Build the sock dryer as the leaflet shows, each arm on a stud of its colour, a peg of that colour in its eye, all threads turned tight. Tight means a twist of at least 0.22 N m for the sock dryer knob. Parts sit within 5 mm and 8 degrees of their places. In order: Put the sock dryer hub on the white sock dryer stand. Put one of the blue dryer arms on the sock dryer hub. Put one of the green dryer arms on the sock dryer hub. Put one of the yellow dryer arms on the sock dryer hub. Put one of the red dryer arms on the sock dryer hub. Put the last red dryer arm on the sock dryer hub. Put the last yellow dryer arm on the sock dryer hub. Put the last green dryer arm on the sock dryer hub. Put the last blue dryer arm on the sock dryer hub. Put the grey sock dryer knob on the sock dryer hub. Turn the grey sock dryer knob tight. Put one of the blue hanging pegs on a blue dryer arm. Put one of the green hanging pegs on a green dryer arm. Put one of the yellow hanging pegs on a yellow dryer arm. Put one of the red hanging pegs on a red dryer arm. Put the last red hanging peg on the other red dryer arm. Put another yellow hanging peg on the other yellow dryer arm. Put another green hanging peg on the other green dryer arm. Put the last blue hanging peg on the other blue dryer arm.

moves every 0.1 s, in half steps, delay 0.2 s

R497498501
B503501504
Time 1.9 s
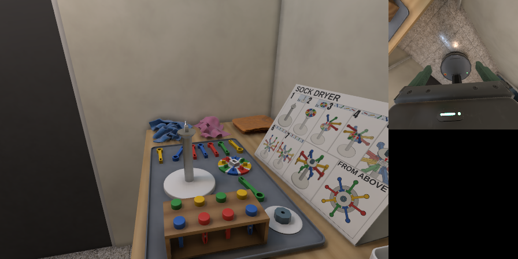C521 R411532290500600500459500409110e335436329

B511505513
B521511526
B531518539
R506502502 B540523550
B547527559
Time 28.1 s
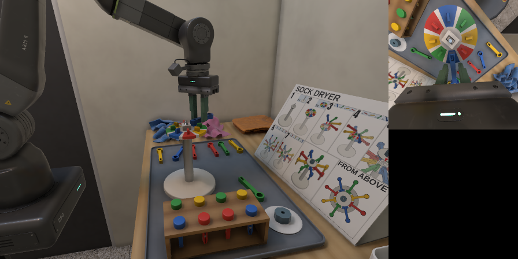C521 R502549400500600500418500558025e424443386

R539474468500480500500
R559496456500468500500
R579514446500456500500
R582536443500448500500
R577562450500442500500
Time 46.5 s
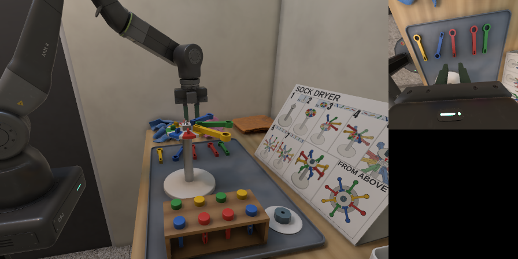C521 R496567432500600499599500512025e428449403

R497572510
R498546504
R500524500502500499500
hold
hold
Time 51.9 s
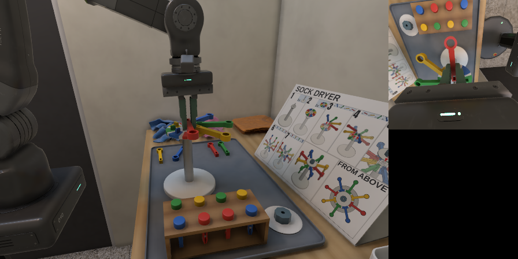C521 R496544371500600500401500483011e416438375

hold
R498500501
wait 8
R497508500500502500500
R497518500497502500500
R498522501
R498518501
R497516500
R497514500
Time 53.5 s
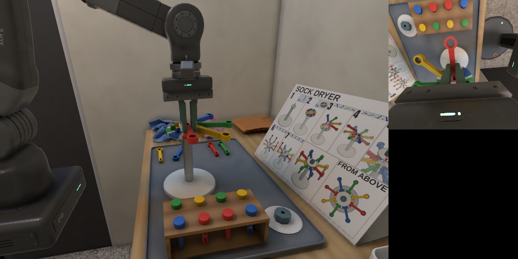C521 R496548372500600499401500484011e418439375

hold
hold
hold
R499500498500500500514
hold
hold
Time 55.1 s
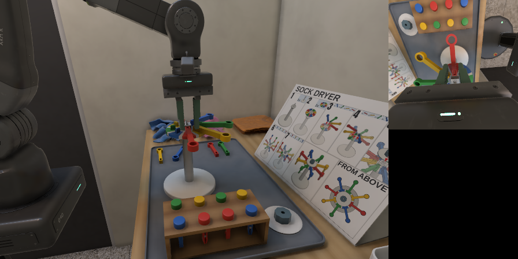C521 R496544373500600500401500484025e416438376

R530480620
R533490628
R533506628502498499500
R533532620
R532562609503498500500
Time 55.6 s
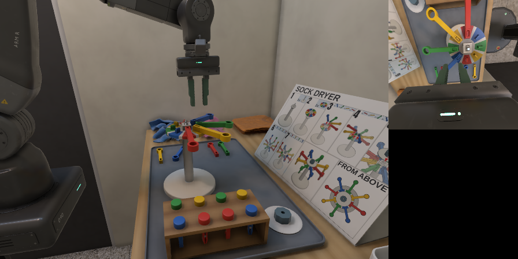C521 R504537401500600499401500483025e420441385

R530588590
R526606571502498499500
R522618556502498499500
R520624547
R519618538
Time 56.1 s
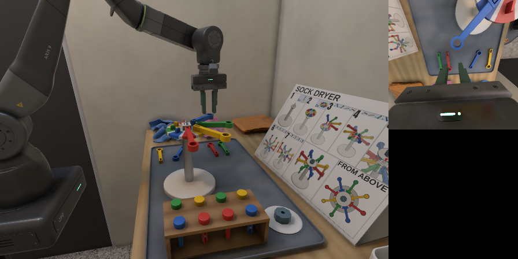C521 R512555429500600499402500481025e435453402

R514604529502498499500
R509582518
R503554508
R500528500
hold
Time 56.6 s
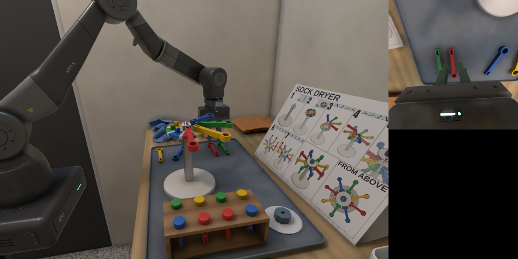C521 R517585439500600500402500480025e448469413

hold
hold
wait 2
R499498496
hold
hold
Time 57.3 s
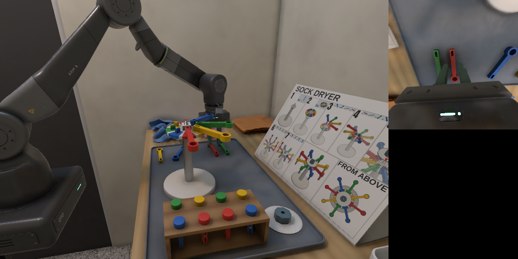C521 R517588439500600500402500480025e450470414

hold
R499506498
R500516497
R500528497
R500534497
R499528498
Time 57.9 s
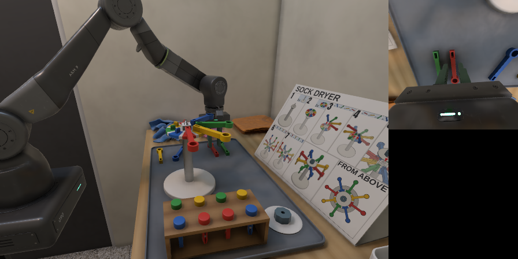C521 R517591439500600500402500480025e450471415

R499520498
R499510498
hold
hold
R499498498500500500475
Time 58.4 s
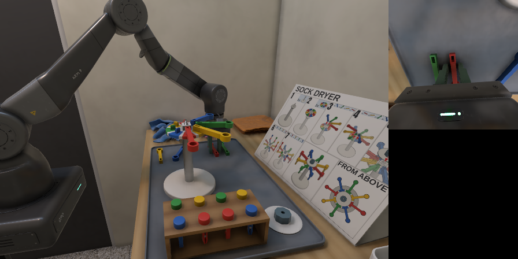C521 R517597439500600500402500480025e453475416

hold
hold
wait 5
R499484498
R498468497
R496440495
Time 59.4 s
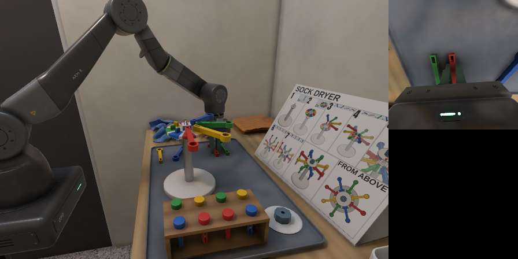C521 R517597439500600500402500480011e453475416

R494418492
R493392488
R490378480500502500500
R489372478
R486372475
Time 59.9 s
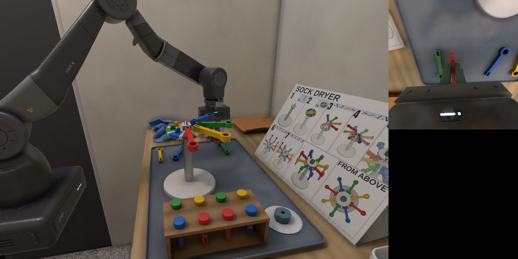C521 R517580437500600500402500480011e446466411

R480376467500502500500
R469384456
R452406436498502501500
R438432421498502501500
R427468410
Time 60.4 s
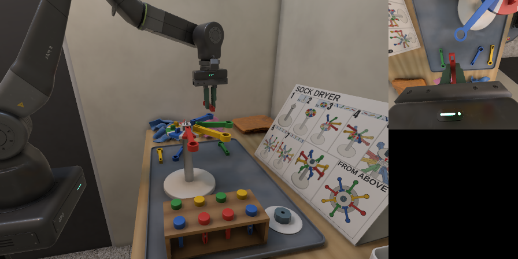C521 R512546429501600500402501482011e432450400

R423496408500502500500
R434516422
R451526442
R472530466
R486526485
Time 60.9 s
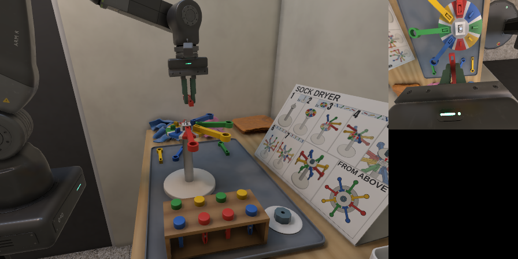C521 R494539407501600500401501483011e414439386

R495516496
hold
hold
hold
hold
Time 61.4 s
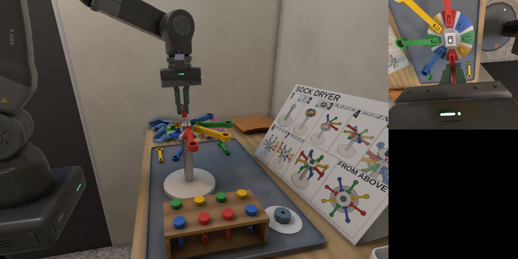C521 R490544403500600500401500483011e413438384

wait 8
R500508500500502500500
R500518500500504500500
R499522498
R499518498
R499516498
R497514500
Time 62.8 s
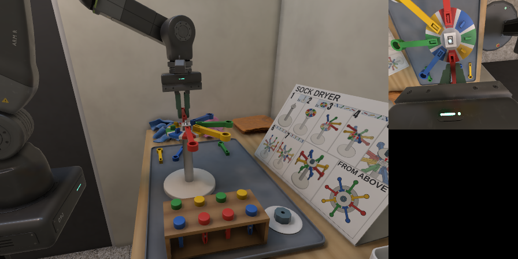C521 R491548403500600500401500485011e414439385

R497508500
R497502500500498500500
hold
hold
R499500498501500502514
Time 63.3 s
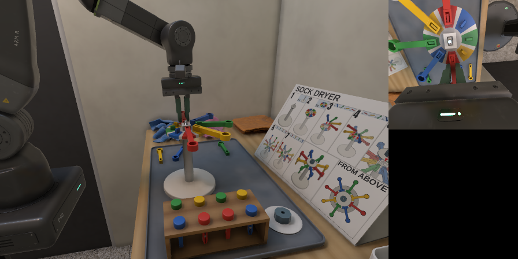C521 R490551403500600500401500484011e416440386

hold
hold
hold
hold
hold
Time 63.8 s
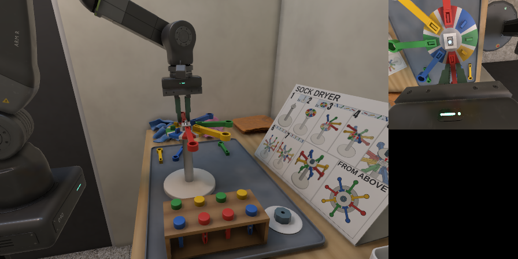C521 R490551403500600500401500484024e416440386

R497496500
R497486500
R497474500
R494460505
R482450513
R463454530
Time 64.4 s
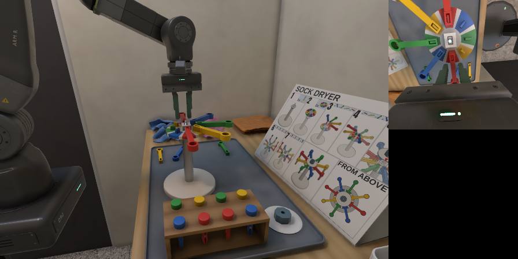C521 R490547403500600500401500484025e415439385

R445470546
R430494563500498500500
R424516569500496500500
R431550564
R445580554500498500500
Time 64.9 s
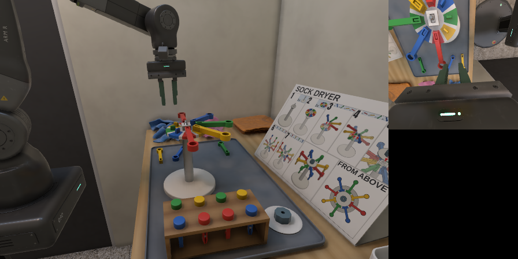C521 R477540415500600500401500483025e404436384

R463602540
R474612529503498500500
R481618522503498500500
R486616518500498500500
R490602513500498500500
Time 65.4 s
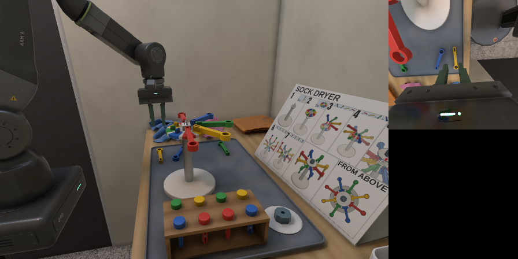C521 R466565427500600500402500481025e408439394

R492582509
R495556504
R498534501
R499514498
hold
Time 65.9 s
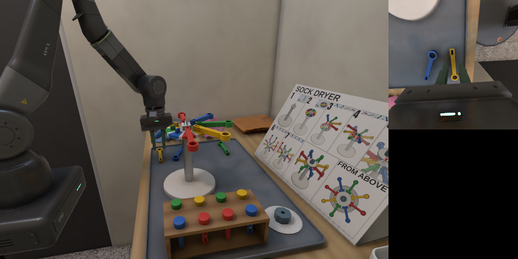C521 R464587430500600500402500480025e421449410

hold
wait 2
R499506498
R499516498
R499528498
R500534497
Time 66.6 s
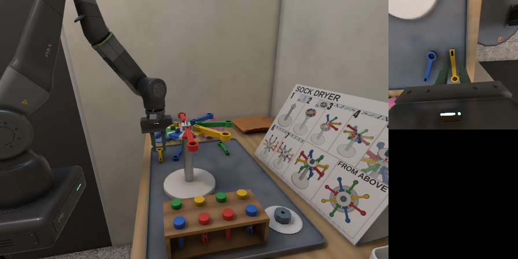C521 R464589430500600500402500480025e422450411

R500530497
R499520498
R499510498
hold
hold
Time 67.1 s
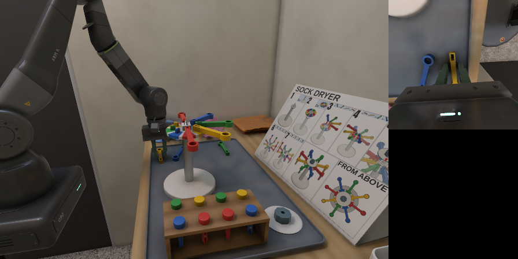C521 R464596430500600500402500480025e427454415

R499498498502500499475
hold
R499498498500500500500
hold
hold
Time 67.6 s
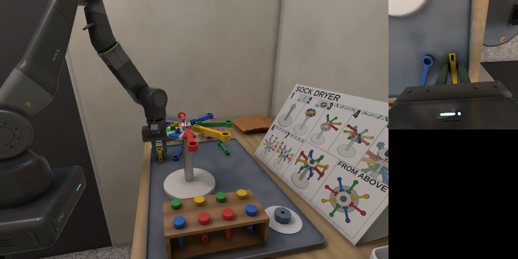C521 R464597430500600500402500480023e427455416

hold
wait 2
R499486498
R499468498500498500500
R501440492500494500500
R506414485500488500500
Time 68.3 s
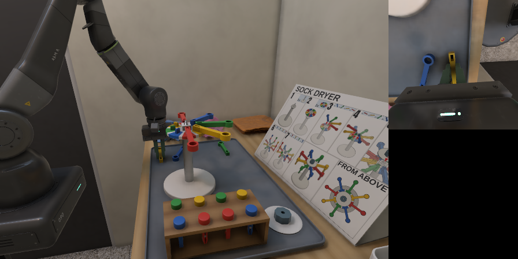C521 R464595430500600500402500480011e426454415

R515392474500476500500
R522380463500466500500
R526374455500460500500
R527376452500458500500
R529382446498458501500
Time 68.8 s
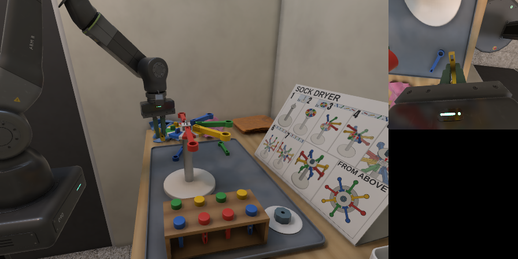C521 R468569424500600501408500460011e414442399

R532392436497456500500
R534416422499456498500
R532446416500458500500
R525480426498468501500
R516504445498480501500
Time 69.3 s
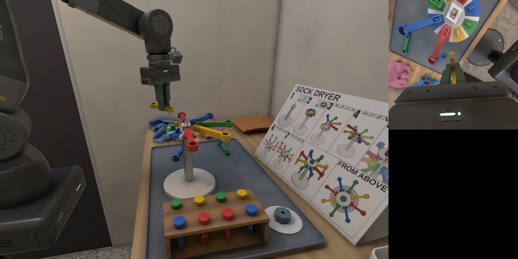C521 R476541407500600501431501427011e401435382

R510520470499490498500
R503526488499496498500
R498518497
R499506498
hold
